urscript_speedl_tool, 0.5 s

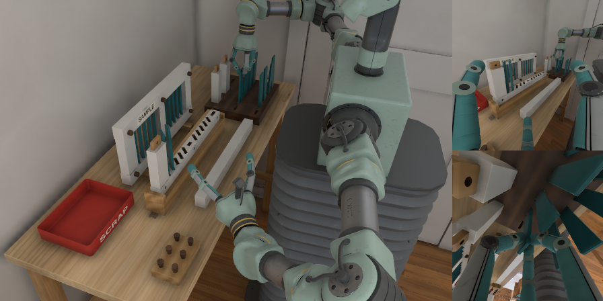R 78 719 1424, -5 99 -14, 93 0 -36, 3, tips 0 -12 145, 6 5 143, -6 5 143. L 0 651 737, -31 -6 95, 83 -50 24, 142, tips 0 82 147, 71 -41 147, -71 -41 147. Base. Camera 847, 1 61 79, 100 -2 0

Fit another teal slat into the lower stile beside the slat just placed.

speedl(in_tool([-0.039, -0.001, -0.139, 0.00, 0.00, -0.03]), a=5) # right
rq_move(255) # right
set_thumb([0.000, 0.000, 0.000]) # right
set_index([0.002, -0.003, 0.001]) # right
set_middle([-0.002, -0.002, 0.000]) # right
speedl(in_tool([0.000, 0.000, 0.000, 0.00, 0.00, 0.00]), a=5) # left
rq_move(0) # left
set_thumb([0.000, 0.000, 0.000]) # left
set_index([0.000, 0.000, 0.000]) # left
set_middle([0.000, 0.000, 0.000]) # left
set_base([0.000, 0.000, 0.000])
